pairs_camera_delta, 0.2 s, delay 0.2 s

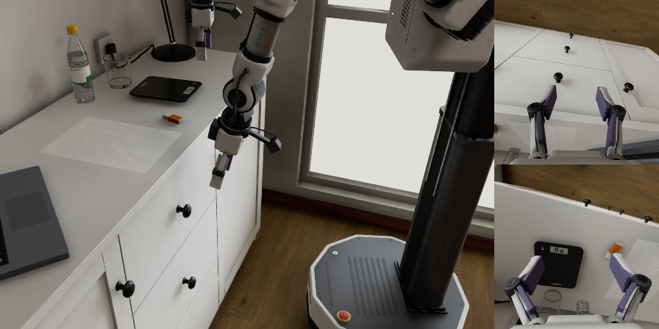R -122 -317 1322, -2 84 54, -6 54 -84, 96. L -60 21 1040, -25 76 60, -23 56 -80, 62. Camera 1532, 2 -84 -54

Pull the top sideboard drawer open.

R: position x=+0 y=+0 z=+0 rotation rx=-0.1 ry=+0.0 rz=+0.0 | L: position x=-35 y=+38 z=+83 rotation rx=+2.5 ry=-3.4 rz=+12.4
